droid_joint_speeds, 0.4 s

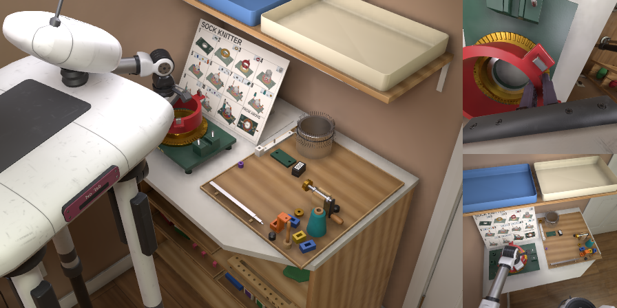R joints -87 107 87 125 73 83 41, 594 150 116, -2 -1 -100, -98 -21 2, 11. Torso joints 570. Base. Camera -428 -785 1179, 62 42 -66, 55 -84 -2

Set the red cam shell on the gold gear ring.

[-0.03, -0.02, 0.04, 0.05, 0.10, -0.07, -0.03, 1.00, 0.000, 0.000, 0.000, 0.000]
